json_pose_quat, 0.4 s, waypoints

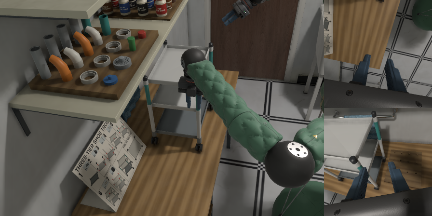R 669 -320 525, 75 32 -58, 39 -92 0, 40. L 691 330 478, 2 1 -100, -100 -1 -2, 30. Base. Camera 446 1259 1298, 29 -70 -65, -95 -30 -10
{"right": {"position": [0.669, -0.320, 0.525], "rotation": [0.093, -0.871, -0.176, -0.449], "gripper": 0.040}, "left": {"position": [0.691, 0.330, 0.478], "rotation": [0.010, -0.711, 0.703, -0.001], "gripper": 0.030}, "base": [0.000, 0.000, 0.000]}

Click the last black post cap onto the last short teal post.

{"done": true}
